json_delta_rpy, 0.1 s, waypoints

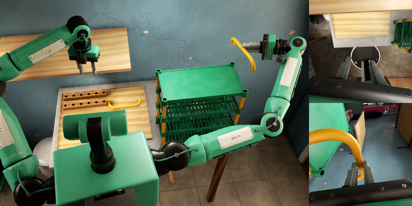R 438 -705 542, 48 86 -18, 0 20 98, 14. L 480 -12 538, 1 1 -100, -36 -93 -2, 44. Base. Camera -465 -33 1363, 64 -18 -75, -27 -96 0

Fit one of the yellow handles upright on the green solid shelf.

{"right": {"position": {"x": -9.0, "y": 1.8, "z": -9.9}, "rotation": {"roll": -0.2, "pitch": 0.1, "yaw": -0.1}, "grip": 0.00}, "left": {"position": {"x": -0.1, "y": -0.1, "z": 0.0}, "rotation": {"roll": -0.2, "pitch": 0.1, "yaw": -0.1}}, "base": {"forward": 0.3, "left": -0.2, "turn_left": 0.0}}
